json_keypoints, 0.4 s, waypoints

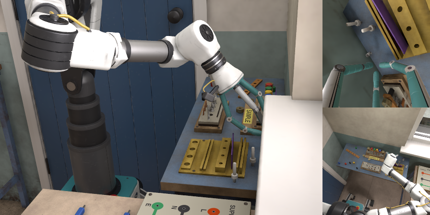R 649 -286 56, 58 0 -81, -41 87 -29, 18, tips 0 -15 199, 13 8 200, -13 7 199. Base. Camera 668 -1287 569, -25 88 -41, 97 25 -7
{"arm": {"points": [579.2, -285.9, 153.8, 656.8, -302.0, 61.8, 641.5, -269.3, 50.9], "thumb": [0.0, -15.4, 199.4], "index": [13.2, 7.8, 199.7], "middle": [-13.1, 7.5, 199.4]}, "base": [0.0, 0.0, 0.000]}

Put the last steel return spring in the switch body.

{"arm": {"points": [600.8, -319.8, 141.1, 679.0, -335.7, 49.6, 663.6, -302.9, 38.5], "thumb": [0.0, -15.5, 199.4], "index": [13.3, 7.8, 199.6], "middle": [-12.8, 8.2, 199.8]}, "base": [0.1, 0.0, 0.000]}
